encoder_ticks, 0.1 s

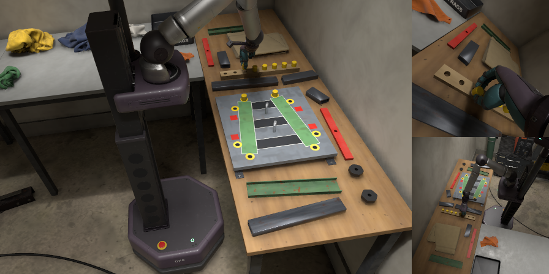R joints -11 61 23 95 -130 -18 65, 455 335 912, 0 0 -100, 4 100 0, 18, tips 15 31 124, 23 63 125, 6 64 125, -10 41 58, -22 41 53. Torso joints 827. Base. Camera 104 -1042 1804, 7 71 -70, 99 -15 -6
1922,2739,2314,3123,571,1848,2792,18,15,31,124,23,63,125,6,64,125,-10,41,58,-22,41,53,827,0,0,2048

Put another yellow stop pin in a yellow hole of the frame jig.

2031,2706,2371,3222,545,1875,2748,2,16,45,119,22,55,123,6,56,122,-10,41,56,-21,41,52,828,0,0,2048
